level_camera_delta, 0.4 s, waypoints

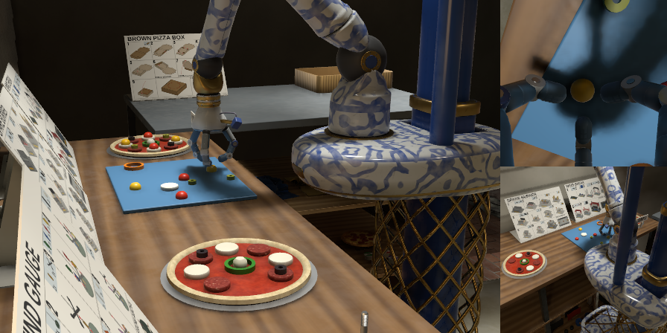R -104 428 1542, 1 100 1, -93 1 -36, 38, tips 0 -27 132, 23 13 133, -23 13 133. Base. Camera 459, 0 27 96, 100 1 0

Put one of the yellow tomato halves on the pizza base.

R500519500500500500501t500500500i501500500m499500500
